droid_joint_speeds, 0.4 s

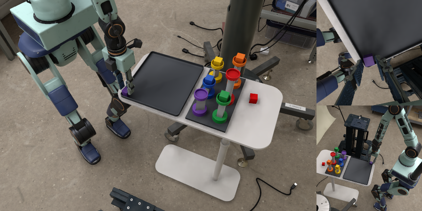R joints 1 39 10 139 -66 7 -26, 327 42 750, 0 0 -100, 99 13 0, 36. Torso joints 341. Base. Camera 933 -329 1519, -46 40 -79, 71 70 -6

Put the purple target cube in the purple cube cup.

[-0.18, 0.06, -0.17, -0.02, -0.05, -0.09, 0.10, 1.00, 0.000, 0.000, 0.000, 0.000]
